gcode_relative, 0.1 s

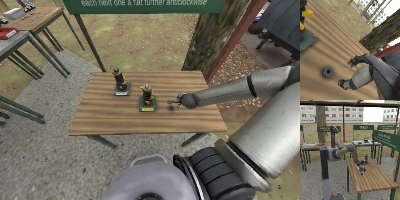R 416 -256 84, 3 7 -100, 90 -45 0, 50, tips 13 10 104, 20 73 106, 5 72 105, -8 34 55. Base. Head -11 57. Camera 119 -16 627, 54 -10 -83, -19 -98 0

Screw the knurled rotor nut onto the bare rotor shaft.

G91 G1 X0.1 Y0.2 Z-5.0 A-0.5 B0.1 C0.8 S51.2
